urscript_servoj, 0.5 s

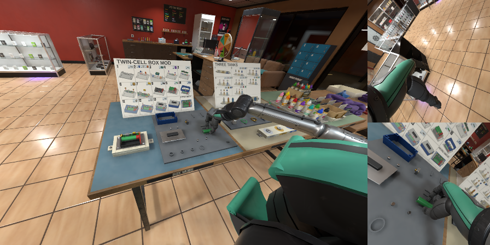R joints 103 116 -99 128 61 -55 40, 384 -482 27, 3 -1 -100, 94 -35 4, 8, tips 15 32 125, 15 66 126, 6 43 74, -10 40 66, -21 39 60. L joints 110 68 -61 106 69 -112 58, 477 359 298, 0 0 -100, -85 -53 0, 96, tips 15 12 123, 21 -106 124, 4 -106 125, -13 -107 122, -28 -104 102. Torso joints 231. Base. Head -40 30. Camera 131 -59 397, 58 -56 -59, -64 -76 9
servoj([1.7958, 2.0310, -1.7313, 2.2327, 1.0691, -0.9674, 0.7013]) # right
rq_move(235) # right
set_thumb([0.015, 0.032, 0.125]) # right
set_index([0.015, 0.066, 0.126]) # right
set_middle([0.006, 0.043, 0.074]) # right
set_ring([-0.010, 0.040, 0.066]) # right
set_little([-0.021, 0.039, 0.060]) # right
servoj([1.9131, 1.1795, -1.0576, 1.8490, 1.2005, -1.9518, 1.0067]) # left
rq_move(0) # left
set_thumb([0.015, 0.012, 0.123]) # left
set_index([0.021, -0.106, 0.124]) # left
set_middle([0.004, -0.106, 0.125]) # left
set_ring([-0.013, -0.107, 0.122]) # left
set_little([-0.028, -0.104, 0.102]) # left
set_torso([0.231])
set_base([0.000, 0.000, 0.0000])
set_head([-0.7038, 0.5224])

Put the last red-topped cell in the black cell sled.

rq_move(255) # right
set_thumb([0.016, 0.044, 0.121]) # right
set_index([0.017, 0.053, 0.122]) # right
set_middle([0.006, 0.043, 0.071]) # right
set_ring([-0.010, 0.040, 0.063]) # right
set_little([-0.020, 0.039, 0.057]) # right
